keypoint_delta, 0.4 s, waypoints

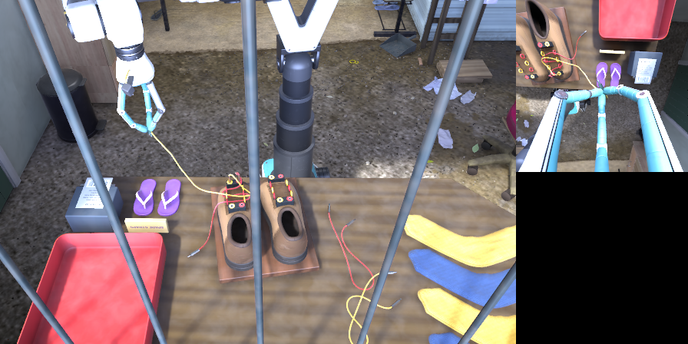R -282 725 855, 0 100 1, -88 -1 48, 1, tips 0 -5 199, 8 5 199, -6 3 199. Base. Camera 1835, -1 72 69, 100 2 0

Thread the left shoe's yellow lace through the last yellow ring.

R544540522477500489482498478t500505498i493495498m506497498 B500500500
